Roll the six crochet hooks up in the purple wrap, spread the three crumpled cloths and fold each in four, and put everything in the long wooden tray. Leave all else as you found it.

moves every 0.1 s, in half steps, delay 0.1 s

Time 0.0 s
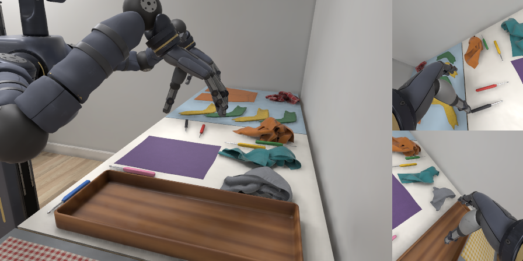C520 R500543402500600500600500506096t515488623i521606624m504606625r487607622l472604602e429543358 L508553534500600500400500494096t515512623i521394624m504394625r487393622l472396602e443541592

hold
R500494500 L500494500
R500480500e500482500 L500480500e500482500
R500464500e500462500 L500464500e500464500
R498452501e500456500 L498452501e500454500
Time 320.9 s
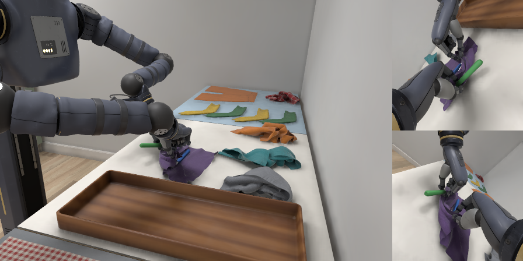C520 R486589442507596526524473593000t517543622i517557625m507545563r490543556l478542551e414535366 L476593463512599504418507557000t515463624i516443625m506456569r490459562l479460555e467539555

Lt500505501i499495501m500500502r500501505l500501504
Lt500504500i500496500m500500502r500500502l500500502
Lt500504500i500496500m500500502
Lm500500502
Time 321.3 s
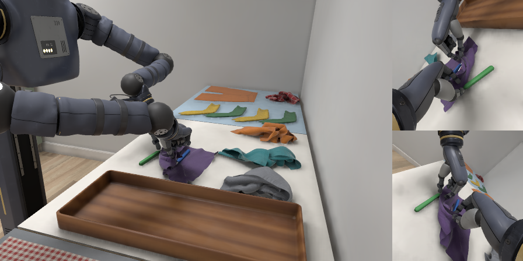C520 R486589442507596526524473593000t517543622i517557625m507545563r490543556l478542551e414535366 L476593463512599504418507556009t515470624i516436625m507456572r490460566l479461560e467539555

Li499498500m500500502
Lt500503500i499497500
Lm500500502
hold
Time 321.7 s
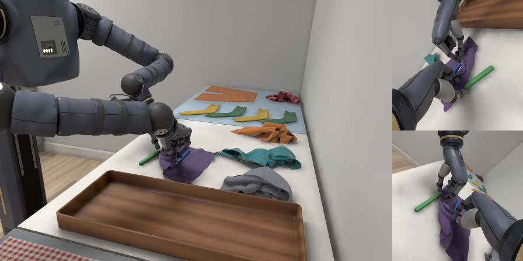C520 R486589442507596526524473593000t517543622i517557625m507545563r490543556l478542551e414535366 L476593463512599504418507556013t515473624i515434625m507456574r490460566l479461560e467539555

hold
hold
hold
L498486501e508486499
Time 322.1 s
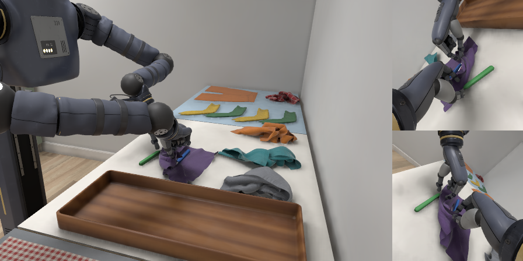C520 R486589442507596526524473593000t517543622i517557625m507545563r490543556l478542551e414535366 L476593464511599504418507556014t515473624i515433625m507456575r490460566l479461560e467539555

L497472503e509482500
L501470506
L501474508t500501500
L508480514499506503500
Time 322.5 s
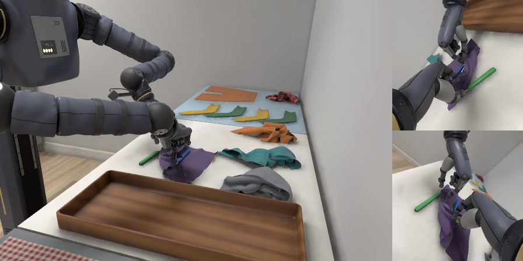C520 R486589442507596526524473593000t517543622i517557625m507545563r490543556l478542551e414535366 L475587465512599504418507557014t515473624i515433625m507456575r490460566l479461560e468536556

R500500500500502500500 L518486521496510506500i500499500
R497500497496514502500 L527490532495512509500
R493500494495528504500 L533490540495514509500t500501500
R492498492495534504500 L537492540495514509500
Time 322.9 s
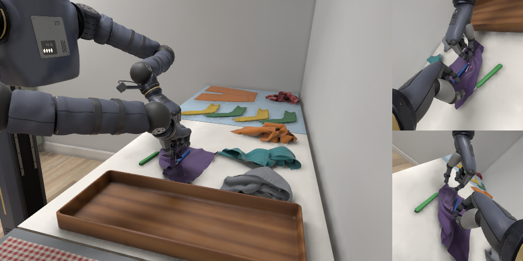C520 R485590441509597523537475590000t517543622i517557625m507545563r490543556l478542551e412534364 L482584472506600500424504564015t515474624i515432625m507456575r490460566l479461560e466530567

R490500493495534502500 L537496539495512509500i500499500
R490500493495532502500e492466477 L532498534495512504500
R493498494495532504500e496466482 L529500531498512501500t500501500e488472533
R493498494495534504500e494476487 L525504528500514500500
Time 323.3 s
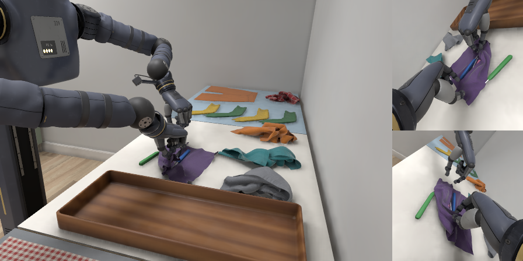C520 R484589439511598516559480579000t517543622i517557625m507545563r490543556l478542551e410527359 L489584479503600498430504571016t515475624i515432625m507456575r490460566l479461560e463524577

R489500496497534503500e490494491 L525506526500514500500i500499500
R489500496495534504500 L524510524500514500500
R491500495495534504500 L523510523500512500500
R495500493495534504500 L515508513500508500500
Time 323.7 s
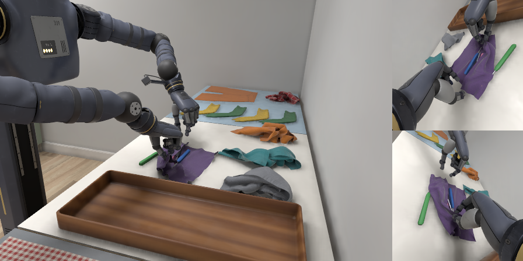C520 R482589438512599511575484564000t517543622i517557625m507545563r490543556l478542551e407529358 L493586484502600497437504577017t515475624i515431625m507456575r490460566l479461560e461520581

R495500493495534504500 L504504505
R493500494497534503500
R491502495497532503500
R492502497498530505500
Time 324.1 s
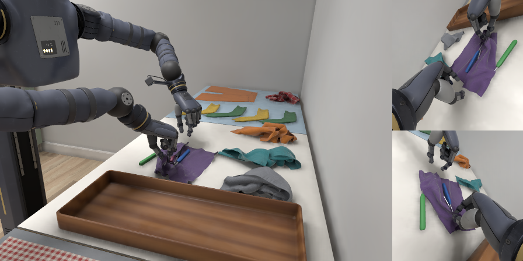C520 R480590437511599506589487544000t517543622i517557625m507545563r490543556l478542551e404535360 L494586484502600497438504578017t515475624i515431625m507456575r490460566l479461560e461520582

R494502496500530504500
R493504494499532503500
R491506495497532503500
R490506498498530505500e508514514
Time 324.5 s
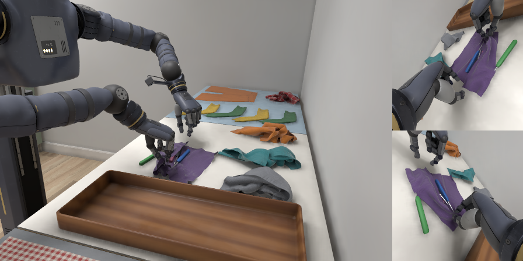C520 R479591436509600503597491521000t517543622i517557625m507545563r490543556l478542551e404541362 L494586484502600497438504578017t515475624i515431625m507456575r490460566l479461560e461520581

R492506497500530504500
R492506497500530504500
R492506497498530505500
R492508497498530505500
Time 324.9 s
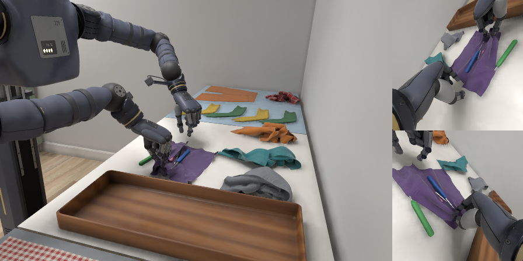C520 R477592435506600501600494498000t517543622i517557625m507545563r490543556l478542551e405544366 L494586484502600497438503578017t515475624i515431625m507456575r490460566l479461560e461520581

R493508499498528505500
R495504498499516503500
hold
hold
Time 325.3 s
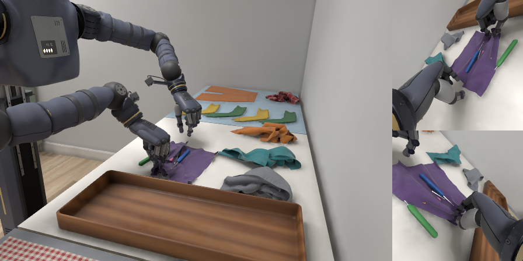C520 R476593434504600500599496485000t517543622i517557625m507545563r490543556l478542551e406547369 L494587484502600497438504578017t515475624i515431625m507456575r490460566l479461560e461520581

hold
R500502500 L498508496500488500500t501501500i500499500
R500504500t500508497i501487495m500500502r500500501l500500501 L498518495500478500500t501502500i500498500
R500506500t499499500i500495498m500499505r500500503l501499503 L499522492500474500500t500502500
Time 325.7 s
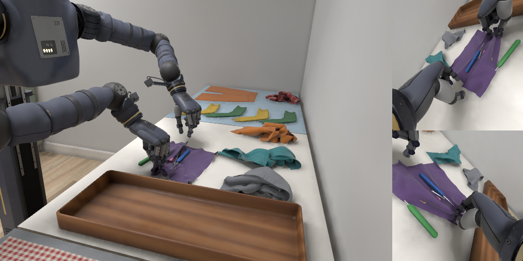C520 R476593434504600500599496486000t517543622i517557625m507545564r490542556l478542551e406547369 L493589484502600498430503571019t515477624i515430625m507456575r490460566l479461560e461523580

R500504500500502500500t499491502i499503500m499499510r500498508l501498507 L499522494500474500500t500503500i500498500
R500502500t499487502i499506500m500499506r500498506l500498505 L498520495500474500500
Rt498488502i498507501m500500503r500499503l500499503 L500518496499476498500
Rt499492501i498506501m500500502r500500502l500500502 L498518496500486500500
